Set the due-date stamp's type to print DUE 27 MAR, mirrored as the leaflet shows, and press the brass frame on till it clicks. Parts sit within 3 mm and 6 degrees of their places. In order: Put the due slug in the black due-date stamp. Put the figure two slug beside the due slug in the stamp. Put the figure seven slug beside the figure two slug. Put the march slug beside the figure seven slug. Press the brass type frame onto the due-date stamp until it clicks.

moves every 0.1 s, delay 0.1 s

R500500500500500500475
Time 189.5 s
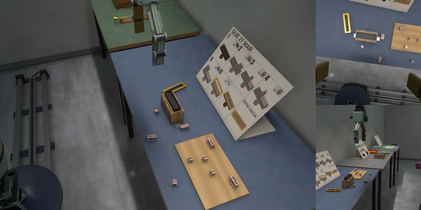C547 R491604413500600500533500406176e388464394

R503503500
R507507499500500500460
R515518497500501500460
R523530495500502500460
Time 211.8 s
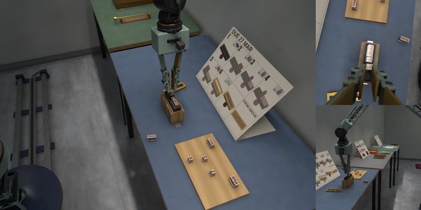C547 R512665434506598481406500467014e426502421

hold
hold
hold
R500503500
R500505500
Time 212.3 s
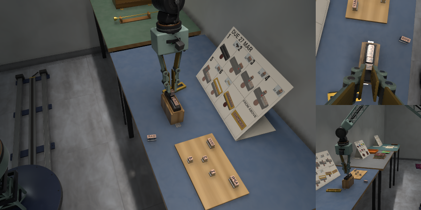C547 R512665434506598482406500467014e426502421

R500506500
R500506500
R500506500
R500506499
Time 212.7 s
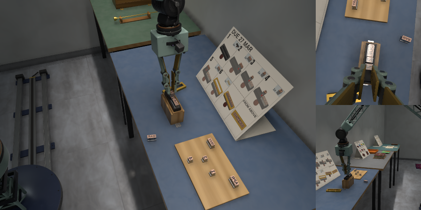C547 R512668434506598482406500467014e427503421

R500506499
R500506500
R500506500
R500505499
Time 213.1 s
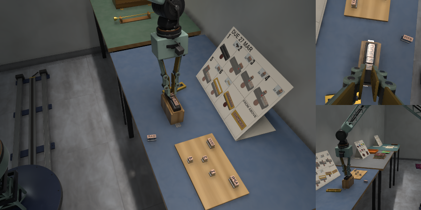C547 R512670434506598482406500467014e428504421

R500504499
R500503499
R500502500500500500510
hold
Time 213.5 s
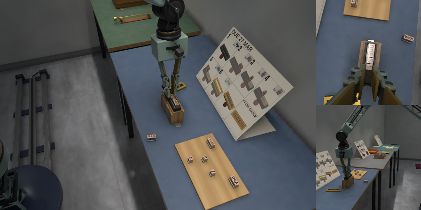C547 R512672434506598482406500467014e428505421

hold
hold
hold
hold
R500495499500499500508
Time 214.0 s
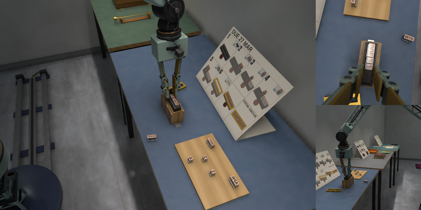C547 R512672434506598482406500467024e428505421

R500489498501496501500
R497478495501490502500
R494471489501483504500
R488476477502476505500
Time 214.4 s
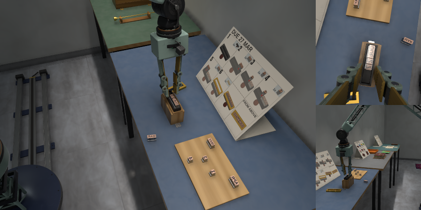C547 R512666432506598483410498457032e425499418

R484487465503471506500
R480505457503470507500
R479516456503470506500
R479526457503470505500
